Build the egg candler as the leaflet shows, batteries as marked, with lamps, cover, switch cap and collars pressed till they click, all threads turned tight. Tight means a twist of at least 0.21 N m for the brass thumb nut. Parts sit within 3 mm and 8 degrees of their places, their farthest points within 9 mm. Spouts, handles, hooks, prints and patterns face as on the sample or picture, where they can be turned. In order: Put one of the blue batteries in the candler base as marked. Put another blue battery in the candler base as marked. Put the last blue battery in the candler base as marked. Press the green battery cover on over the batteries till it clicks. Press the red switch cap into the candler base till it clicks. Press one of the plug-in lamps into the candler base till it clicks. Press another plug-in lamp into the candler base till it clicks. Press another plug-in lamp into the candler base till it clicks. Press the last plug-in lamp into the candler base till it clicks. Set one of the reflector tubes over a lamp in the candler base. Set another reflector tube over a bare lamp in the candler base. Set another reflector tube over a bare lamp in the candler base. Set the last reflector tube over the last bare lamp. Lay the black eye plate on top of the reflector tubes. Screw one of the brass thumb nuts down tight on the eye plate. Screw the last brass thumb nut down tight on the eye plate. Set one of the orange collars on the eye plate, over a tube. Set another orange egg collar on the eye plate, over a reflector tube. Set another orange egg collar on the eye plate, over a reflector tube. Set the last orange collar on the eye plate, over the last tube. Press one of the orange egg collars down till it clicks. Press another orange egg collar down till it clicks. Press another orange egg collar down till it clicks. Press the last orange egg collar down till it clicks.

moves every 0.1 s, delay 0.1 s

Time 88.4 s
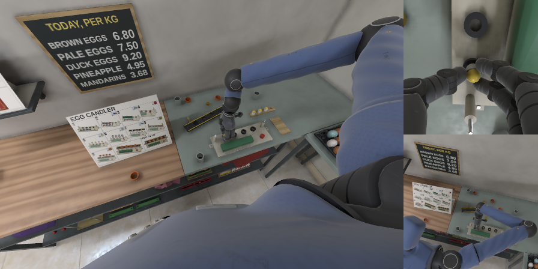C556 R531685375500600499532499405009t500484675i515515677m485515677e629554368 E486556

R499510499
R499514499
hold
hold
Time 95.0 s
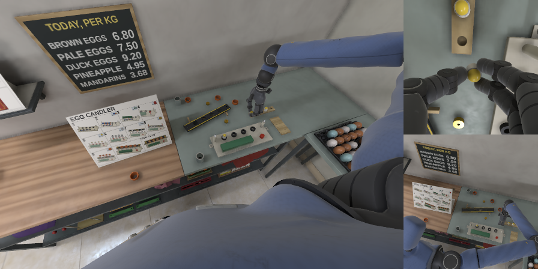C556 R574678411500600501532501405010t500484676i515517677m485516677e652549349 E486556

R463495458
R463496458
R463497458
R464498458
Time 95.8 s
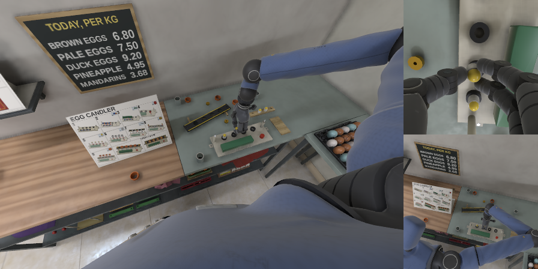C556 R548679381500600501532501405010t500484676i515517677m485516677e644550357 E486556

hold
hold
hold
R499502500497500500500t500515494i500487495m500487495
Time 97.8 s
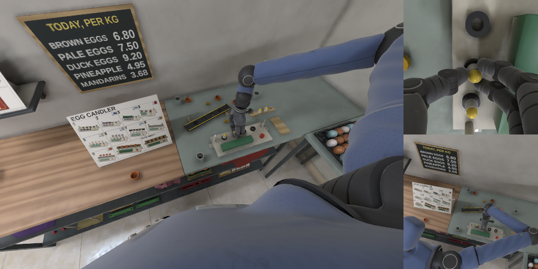C556 R547685381500600495532495405008t500486674i515518677m485516677e640552360 E486556

R500495498
hold
hold
R499497498500500500500t500518492i500485494m500486494
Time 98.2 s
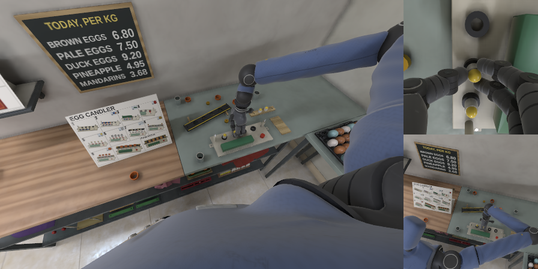C556 R547684380500600496532496405009t500485675i515517677m485515677e640551359 E486556

R499499499t500506497i500495498m500495498
Rt500499500i500501500m500501500
Rt500498500i500502500m500502500
R500498499t500497500i500503500m500503500
R500496499t500496500i500504500m500504500
R500487499t500493501i500506500m500507500
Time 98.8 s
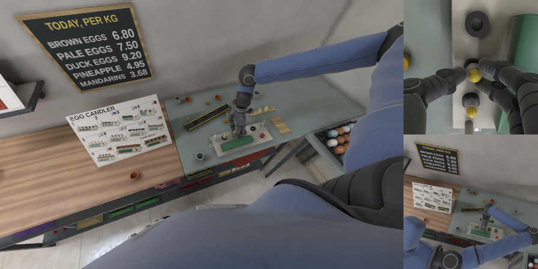C556 R547684380500600495532496405015t500482675i515520677m485519678e641551359 E486556

R502478501m500507500
R510470509t500495501i500502501m500505500
R520467519t500496501i500501501
R529473528501500500500e520485482
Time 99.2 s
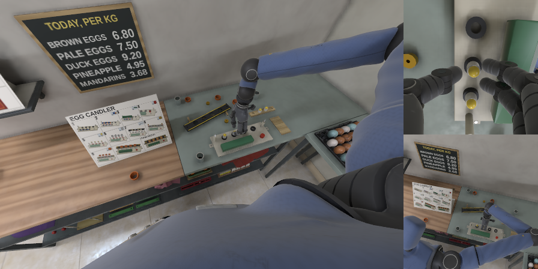C556 R550675383500600496532496405027t500476676i515525678m485525678e646546355 E486556

R535484533
R538494536501500500500
R538500537
R538505536502500499500
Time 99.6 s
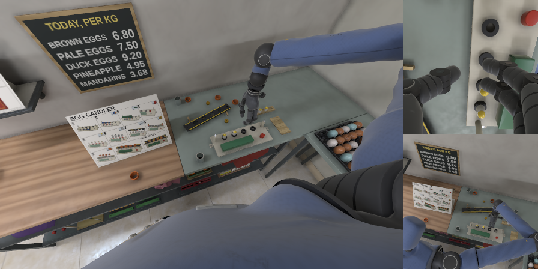C556 R565669398499600497532497405030t500473677i515525678m485526678e652544348 E486556

R538507535e507503493
R538508535502500499500e505502495
R537507535502500500500e504503496
R537507535e503504498
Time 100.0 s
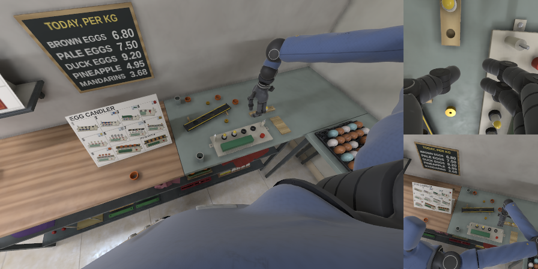C556 R581672413500600498532498405030t500473677i515525678m485526678e655544346 E486556

R535507532502500499500e500503501
R527506525502500499500
R518504517
R508501508
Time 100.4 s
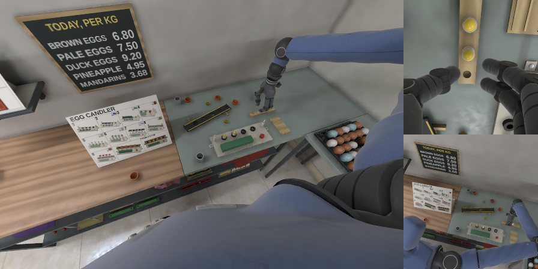C556 R595677426499600499532499405030t500473677i515525678m485526678e654546346 E486556

R502499502
hold
R499498498
R499498498501500500500
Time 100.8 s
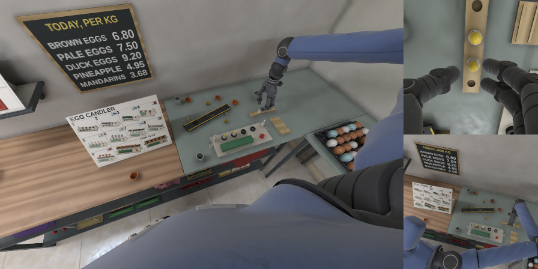C556 R596677428500600500532500405030t500473677i515525678m485526678e654547346 E486556

hold
R499503499
R499512499
R499518498
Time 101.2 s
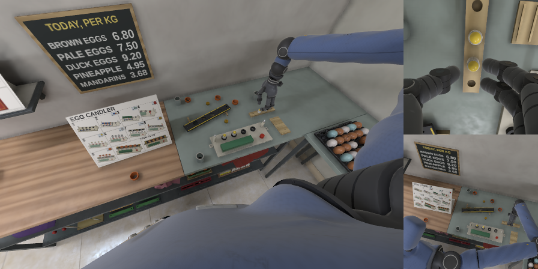C556 R596678428499600501532501405030t500473677i515525678m485526678e654547346 E486556

R500518498
R500514499t500505500i500494500m500492500
R500508498m500490500
R498501499t500505500i500494500m500495500
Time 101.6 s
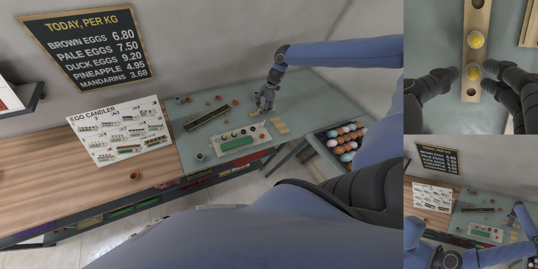C557 R597686427500600500532500405025t500475677i515523678m485523678e653551347 E486556

Rt500505500i500494500m500495500
R499498499t500501500i500499500m500499500
Rt500504499i500496499m500496499
Rt500509496i500493497m500492497
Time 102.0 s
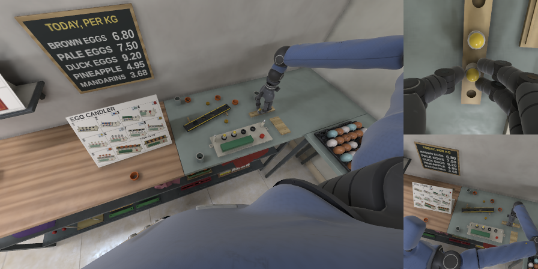C556 R596686428500600501532501405016t500480677i515518679m485517678e653551348 E486556

Rt500515494i500488496m500488496
Ri500489496
R499494498t500513495i500489496m500489496
R498485498t500513495
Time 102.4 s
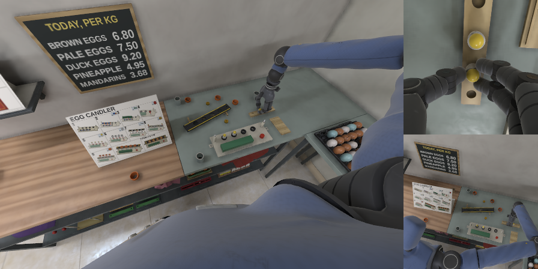C556 R596686427500600500532501405010t500483676i515516678m485515677e653550347 E486556

R490480495e500493500
R478480488m500489496e496492503
R465485481e492495507
R456490477
